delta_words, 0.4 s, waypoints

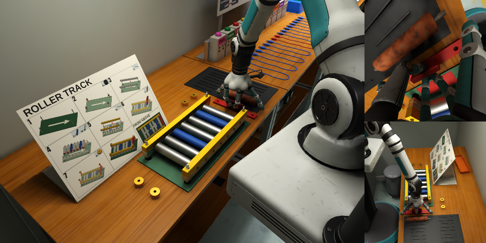R 212 639 907, 0 100 0, -61 0 -79, 10, tips 0 -13 146, 103 -33 138, 7 11 146, -7 11 146, -102 -33 138. Base. Camera 662, -1 63 78, 100 1 0

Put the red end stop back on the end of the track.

R up 9 close 10t500520486i489503506m491485489r509483488l502501501 B500500500
